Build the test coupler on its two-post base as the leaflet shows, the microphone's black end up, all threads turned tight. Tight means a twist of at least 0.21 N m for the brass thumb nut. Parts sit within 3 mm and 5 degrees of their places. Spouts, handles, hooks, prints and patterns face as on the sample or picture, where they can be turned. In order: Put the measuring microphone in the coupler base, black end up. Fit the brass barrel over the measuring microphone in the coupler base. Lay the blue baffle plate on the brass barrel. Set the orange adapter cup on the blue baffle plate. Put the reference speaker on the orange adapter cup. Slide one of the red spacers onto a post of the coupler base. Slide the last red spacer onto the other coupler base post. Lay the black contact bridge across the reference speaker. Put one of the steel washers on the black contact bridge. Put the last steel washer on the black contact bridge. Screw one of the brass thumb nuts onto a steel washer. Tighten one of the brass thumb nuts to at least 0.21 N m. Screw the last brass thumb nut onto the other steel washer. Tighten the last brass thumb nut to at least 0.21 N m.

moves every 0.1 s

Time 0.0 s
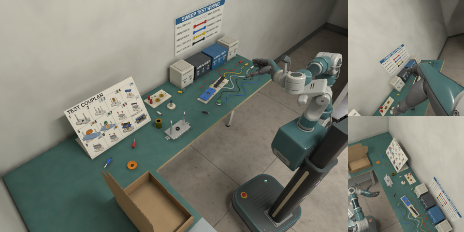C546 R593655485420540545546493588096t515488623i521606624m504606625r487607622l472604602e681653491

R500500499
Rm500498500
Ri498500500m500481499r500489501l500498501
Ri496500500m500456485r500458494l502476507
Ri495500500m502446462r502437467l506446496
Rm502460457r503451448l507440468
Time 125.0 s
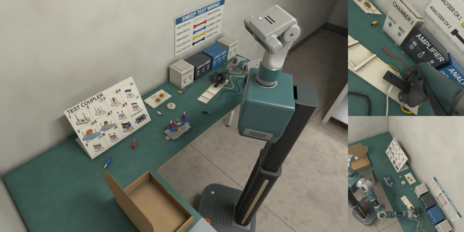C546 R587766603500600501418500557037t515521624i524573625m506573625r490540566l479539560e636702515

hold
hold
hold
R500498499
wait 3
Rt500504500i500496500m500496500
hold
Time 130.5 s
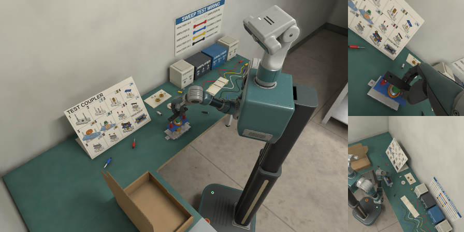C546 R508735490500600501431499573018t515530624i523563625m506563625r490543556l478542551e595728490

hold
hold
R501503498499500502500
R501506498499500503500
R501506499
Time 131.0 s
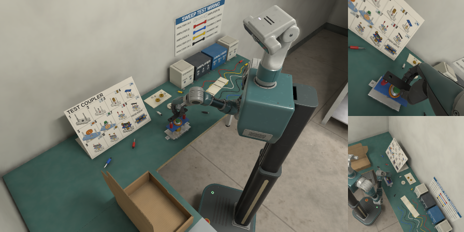C546 R508736490498600500431499573018t515530624i523563625m506563625r490543556l478542551e597728489

R501505499
R500505499
R500506499
R501508499
R501510499
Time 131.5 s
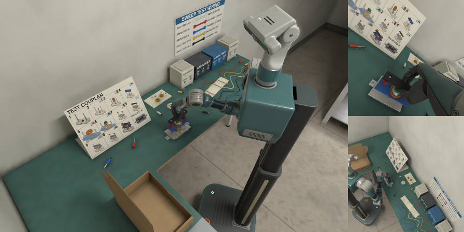C546 R508740490498600500431499573018t515530624i523563625m506563625r490543556l478542551e599728489

R501509498
R500507498
hold
R501501499
hold
hold
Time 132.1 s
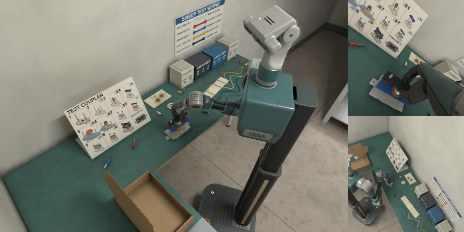C546 R508743490498600500431498573018t515530624i523563625m506563625r490543556l478542551e601728489

R500501499
R500503499
hold
hold
hold
R501500499t501512497i499493498m500494498
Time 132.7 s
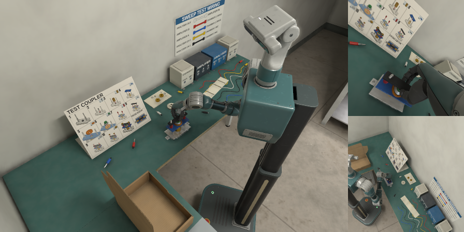C546 R508744490498600500431498573019t515530624i523563625m506563625r490543556l478542551e602728488

Rt501500500i500499500m500499500
Rt500499500i500501500m500501500
Rt500499500i500502500m500502500
Rt500499500i500503500m500503500
Rt500498500i500503500m500503500
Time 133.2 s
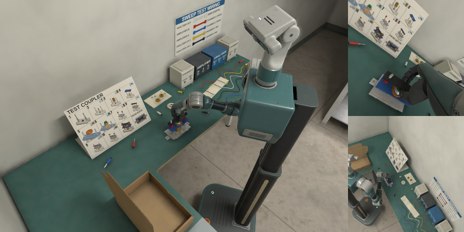C546 R508744490498600500431498573024t515527624i523566626m506566625r490543556l478542551e602728489

Rt500495500i500505500m500505500r500498503l500499503
Rr500499503
Ri500503500m500503500r500498507l501498506
Rr500499505l500499504
Rr500500503l500500503
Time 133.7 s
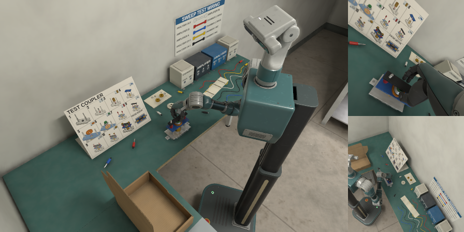C546 R508744490498600500431498573034t515522624i523571626m506571625r490541563l478540557e602728489

Rr500500502l500500502
Rr500500502
hold
Rr500500501l501500501
R501494498r500499501
R501485498e493500504
R500478499l500499501e488499505
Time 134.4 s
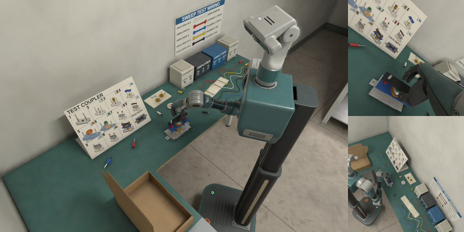C546 R508740490498600500431498573034t515522624i523571626m506571625r490540566l479540559e601728489

R500476499e486499504
R501481499
hold
R501498499
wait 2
Rt500499500i500502500
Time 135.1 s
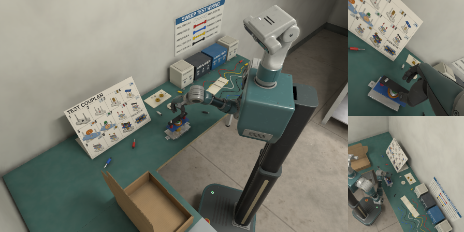C546 R508734490498600500432498573034t515522624i523571626m506571625r490540566l478539560e596728490

Rt500492502i499510502m499492496
Rt500480502i496522502m499476477
Rt500472499i493528498m500475462
Rt500475497i494523496m501485462
Ri496512497m501495477
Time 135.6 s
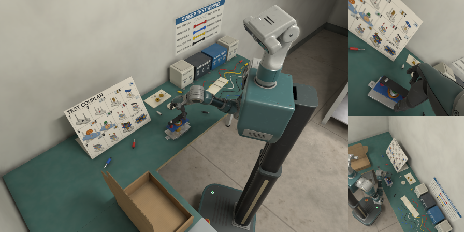C546 R508734490498600500431498573067t515492624i517604624m506544583r490540566l478539560e596728490

hold
Rm500499494
Rm500500495
R499499502t500505501i499495501
R495497508t500510501i499490501
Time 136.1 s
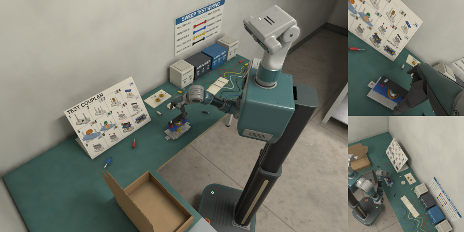C546 R508734491498600500431499573065t515491624i515599626m506543574r490540566l478539560e596728490

R490496515t501513501i500489500
R486495523500498500500t500511498
R483494529500495500500t500510493i500492491
R481493534501493500500t500512485i500488483
R480494535501492500500t501510485i501489484
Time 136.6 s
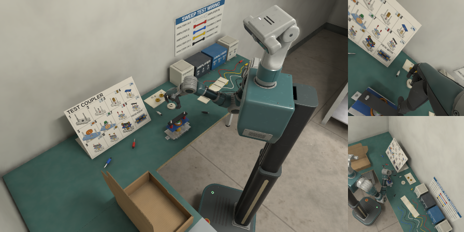C546 R499731506499600500426499567034t515512614i515579613m506543574r490540566l478539560e590725498

R479496536500491500500t501510489i501491491
R479499536500491500500t501512495i501490497
R479503536500491501500i501494499
R480507536501490501500t501503500i501495500
R480510535501490500500t500499500i500497500
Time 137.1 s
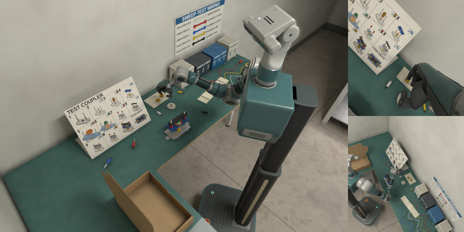C546 R488733526499600500415499553017t517524607i517569608m506543574r490540566l478539560e585719509

R480513534501490500500t500499500
R480516533500489500500t500502500i500499500
R482520531500489501500t500500499i500499500
R483523530501490501500t500505498i501494498m500500499r500501498l501501498
R483526529501490500500t500501500i500499500m500501500r500501500l501500500
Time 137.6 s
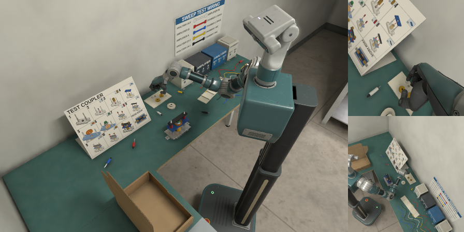C546 R478743544500600500407500537012t517526605i518564607m506543573r490540565l479539559e580713516

R483527528501490500500t501505500i501496499m500501499r500500499l500500499
R484529526501491500500t500500501i499503501m500500501r500500501l500500501
R484529526501491501500m500500501
R485527524500492501500r500500501
R486525523501493500500i500501500
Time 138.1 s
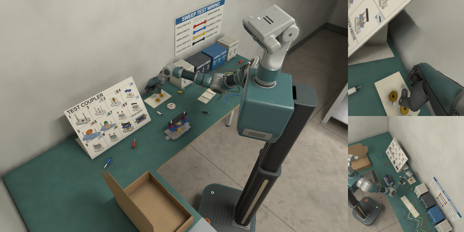C546 R469758559500600500402500521013t517527606i517567608m506544574r490540566l479539560e569707519

R489521518501495500500
R492515513
R495509507
R499503503
hold
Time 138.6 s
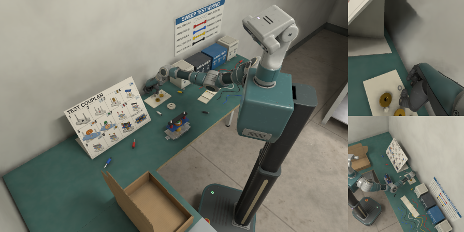C546 R466764565500600500402500518014t517527606i517567608m506544574r490540566l479539560e559702519

hold
R501499498
hold
R500500498
R501507498500499500500
R501514499
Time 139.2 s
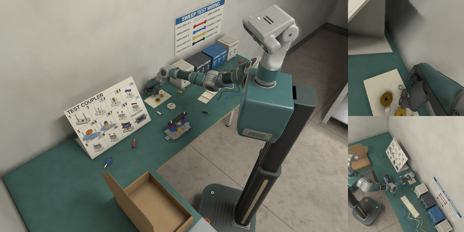C546 R466766565500600500402500517014t517527606i517567608m506544574r490540566l479539560e558702519

R501515499
R500511498
R501509498501500500500
R501507499
R501503499
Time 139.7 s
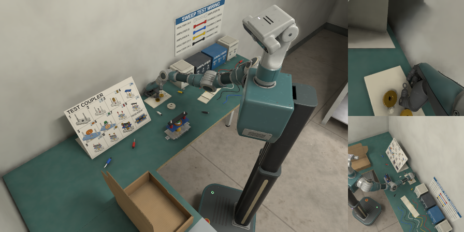C546 R465772565500600501402500517013t517527606i517567607m506544574r490540566l479539560e555701517

R501500498
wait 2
Rt500505500i500496501
hold
Ri500495500
Ri500495500
